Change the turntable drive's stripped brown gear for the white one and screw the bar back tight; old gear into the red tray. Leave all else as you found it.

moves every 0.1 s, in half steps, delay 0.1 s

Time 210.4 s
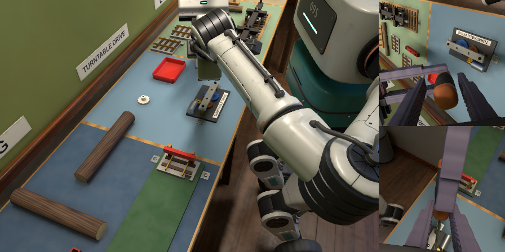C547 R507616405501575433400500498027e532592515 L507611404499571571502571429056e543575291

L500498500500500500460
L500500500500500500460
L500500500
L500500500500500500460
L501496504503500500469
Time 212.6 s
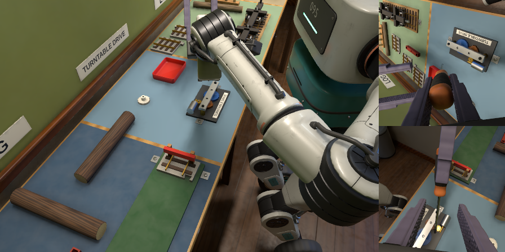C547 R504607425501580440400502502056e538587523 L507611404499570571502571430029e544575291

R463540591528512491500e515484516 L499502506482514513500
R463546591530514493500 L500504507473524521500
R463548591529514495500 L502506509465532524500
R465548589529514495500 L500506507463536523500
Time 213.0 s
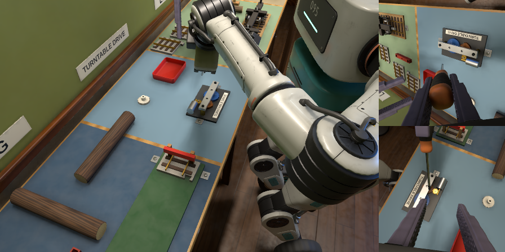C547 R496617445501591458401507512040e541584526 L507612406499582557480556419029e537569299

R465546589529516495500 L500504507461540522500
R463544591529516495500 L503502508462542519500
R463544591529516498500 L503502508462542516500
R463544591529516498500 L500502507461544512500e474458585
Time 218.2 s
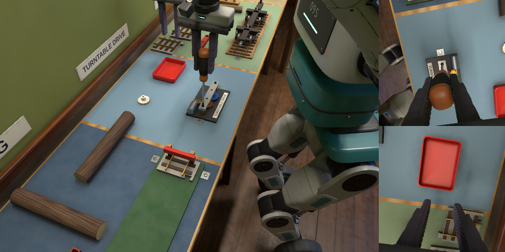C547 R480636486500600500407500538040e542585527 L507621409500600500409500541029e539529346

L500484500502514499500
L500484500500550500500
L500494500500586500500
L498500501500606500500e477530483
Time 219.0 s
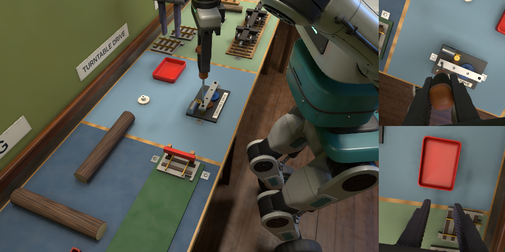C547 R480636486500600500407500538040e542584527 L507618409500600500505500600029e532539339

L498500501500614500500
L500500500500614500500e485526494
L500502500500612500500
L501502502498612501500
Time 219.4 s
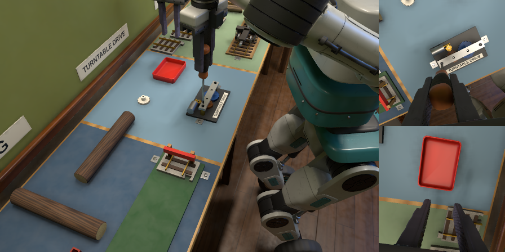C547 R480636486500600500407500538040e542585527 L507618410501600500579499561029e528546338

L501500502500614500500e488524497
L501500502500614500500
L498500501501612502500
L500500500500612500500e492522499
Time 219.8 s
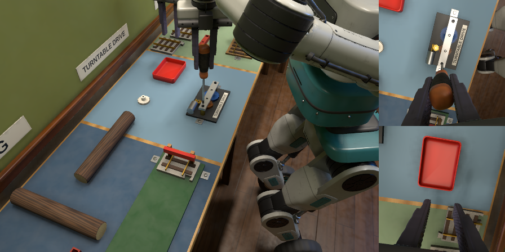C547 R480636486500600500407500538040e542584527 L507619410500600500598500481029e525552337

L501500502500614500500
L501500502500614500500e493520500
L502500499500614500500
L503500500500612500500e493520498
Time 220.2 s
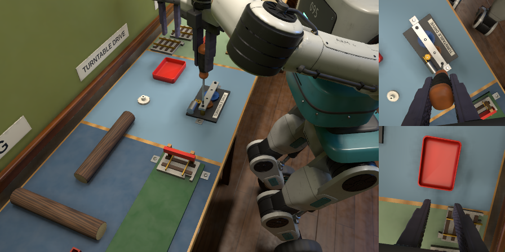C547 R480637486500600500407500538040e542585527 L507619410500600500549500413029e524556337

L502502499500612500500
L500500500500614500500e494518499
L500502500500606500500
L501510502500566500500
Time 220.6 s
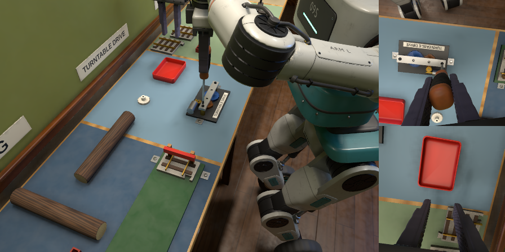C547 R480636486500600500407500538040e542585527 L507619410500600500469500405029e522561337

L500516500500516500500
L500512500500456500500e502494496
L500504500501410502500e505484496
L500504500500390500500
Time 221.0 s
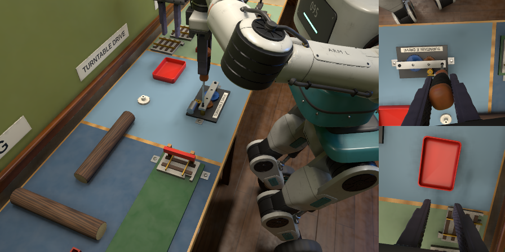C547 R480636486500600500407500538040e542584527 L507621410500600500492500400029e522560337

L498504501502384499500e506482501
L498504501502384499500
L498504501500384500500e507480500
L498504501500384500500
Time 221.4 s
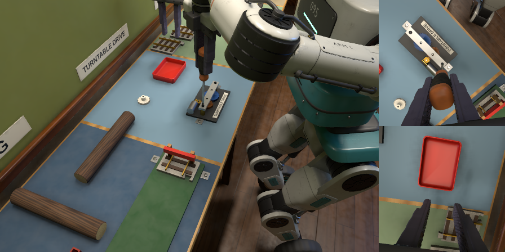C547 R480636486500600500407500538040e542585527 L507621410500600500570500429029e524556337

L500504500500384500500e508478501
L500504500500384500500
L500504500502386499500e510476500
L500504500502386499500
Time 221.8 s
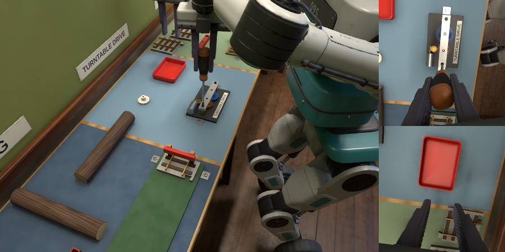C547 R480636486500600500407500538040e542585527 L507621410500600500600500506029e526551337

L500504500500384500500e511476502
L500504500500384500500
L500504500502384499500e514472505
L500504500502384499500
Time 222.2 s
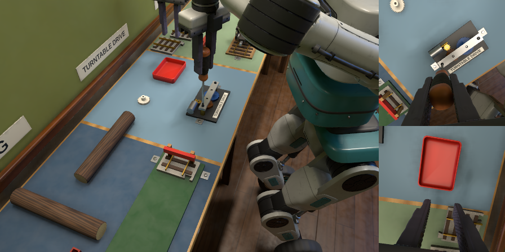C547 R480636486500600500407500538040e542585527 L507620410500600500561500579029e528546338

L502504499500384500500
L502504499500384500500e517470509
L502504499502384499500
L503504500502384499500e518468514
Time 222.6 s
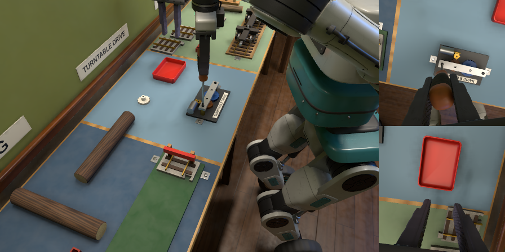C547 R480636486500600500407500538040e542585527 L507620409500600500480500598029e532539340

L501504502500386500500
L501504502500386500500e520468520
L501504502502392499500
L501504502502432499500
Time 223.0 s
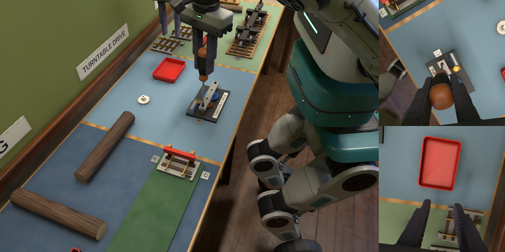C547 R480636486500600500407500538040e542584527 L507620409500600500414500551029e536533343

L501504502502474499500
hold
hold
L500494500502502499500
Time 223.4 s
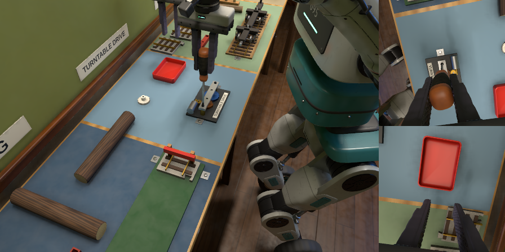C547 R480636486500600500407500538040e542584527 L507620409500600500409500541029e537532344

L500484500502512499500e506496498
L500484500500548500500e497506492
L500494500500586500500e483522488
L498500501500606500500
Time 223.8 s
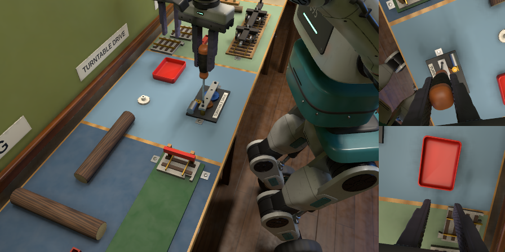C547 R480636486500600500407500538040e542585527 L507618409500600500429500570029e535534342

L497500500500610500500e479532486
L498500501500612500500
L498500501500612500500e482530489
L500500500500612500500
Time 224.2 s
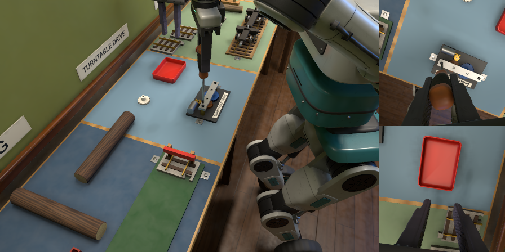C547 R480636486500600500407500538040e542585527 L507618410500600500505500600029e531541339

L500500500500614500500e485526494
L500502500500614500500
L500500500500612500500
L500500500500612500500e488524497
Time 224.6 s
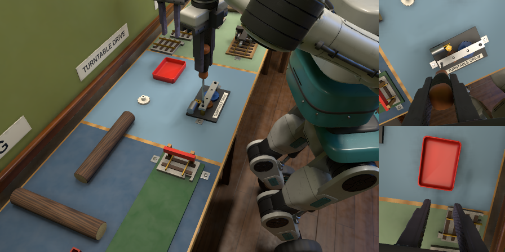C547 R480636486500600500407500538040e542585527 L507618410501600500579499561029e527548337

L500500500500614500500
L501500502501614502500e490522497
L501502502501614502500
L501500502500614500500e492522499
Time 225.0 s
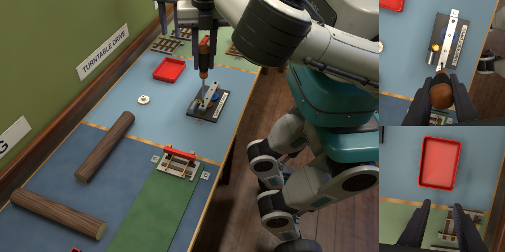C547 R480637486500600500407500538040e542585527 L507619410500600500598500480029e525553337

L500500500498612501500
L500500500498612501500e493518500
L501500502500614500500
L500500500500614500500e494518499
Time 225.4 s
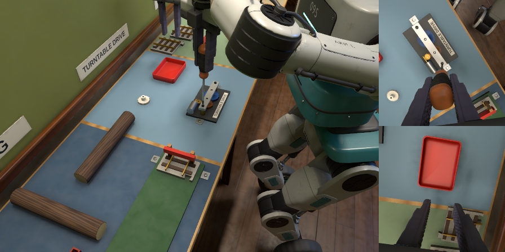C547 R480636486500600500407500538040e542584527 L507618410500600500549500413029e523557337

L502500499500612500500
L502500499500612500500
L500502500502606499500e496514498
L500510500500566500500
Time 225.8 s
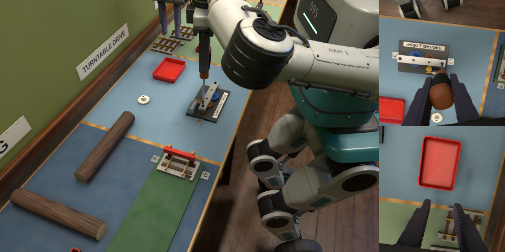C547 R480636486500600500407500538040e542585527 L507619410500600500469500405029e522561337

L500516500500516500500
L501512502500456500500
L500506500500410500500
L500506500500390500500e504486499
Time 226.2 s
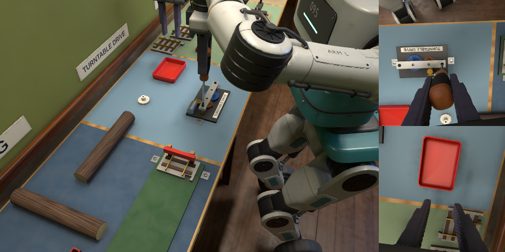C547 R480636486500600500407500538040e542585527 L507620410500600500492500400029e522561337

L498506501502386499500
L498506501502384499500e506482501
L500506500500384500500
L501506502500384500500
